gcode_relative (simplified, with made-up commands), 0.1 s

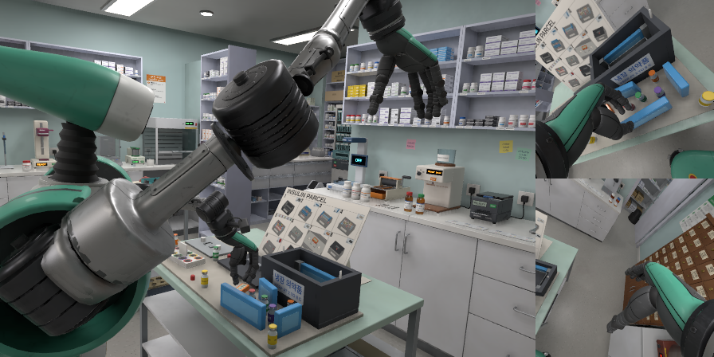R 568 -135 556, 0 0 -100, 100 0 0, 96, tips 15 -12 123, 21 106 124, 4 106 125, -13 107 122, -28 104 102. L 391 196 118, -8 -3 -100, -93 -37 8, 21, tips 15 -29 125, 24 -65 126, 6 -65 126, -10 -40 66, -22 -39 59. Base. Camera 96 -665 523, 38 91 -15, 93 -38 4

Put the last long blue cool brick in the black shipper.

T2 G91 G1 X0.0 Y-0.4 Z-0.3 A0.1 B0.1 C-0.1 S21.1
